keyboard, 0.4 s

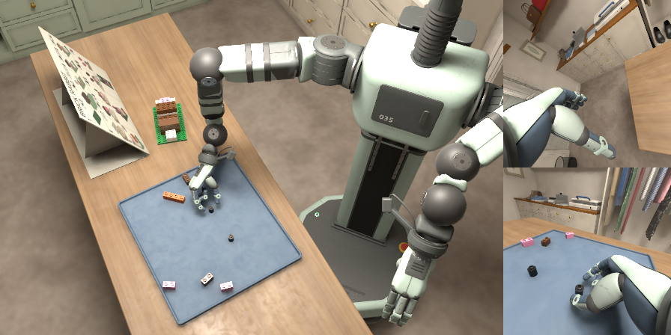R -116 1245 747, 35 74 -57, -85 1 -52, 20, tips 12 17 104, 12 62 105, 6 36 62, -8 34 55. L 268 890 345, 0 100 0, 41 0 91, 81, tips 13 10 103, 18 -89 104, 3 -89 105, -11 -90 102. Base. Camera 1280, 0 82 58, 100 0 0

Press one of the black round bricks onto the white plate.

R> d1 r8 s1 i13 j8
